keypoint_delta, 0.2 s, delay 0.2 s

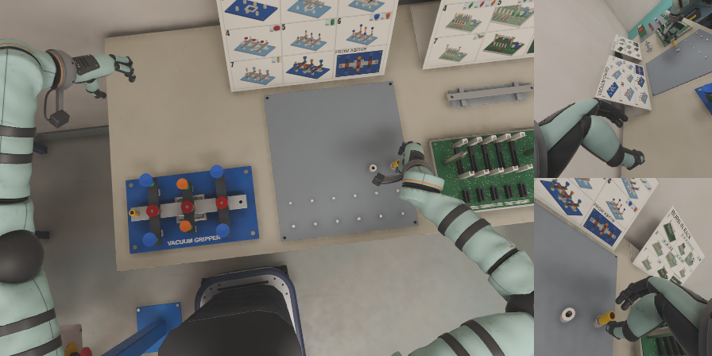R 327 977 209, 0 100 0, 36 0 93, 28, tips 13 19 104, 20 60 105, 5 60 105. L -299 744 312, 0 100 0, -79 0 -62, 50, tips 13 -8 105, 20 -71 106, 5 -71 106. Base. Camera 1042, 0 99 17, 100 0 0

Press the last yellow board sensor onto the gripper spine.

R499524501502501499501501499t500500500i500500500m500501500 L500502500500500499501500499t500500500i500499500m500499500 B500500500
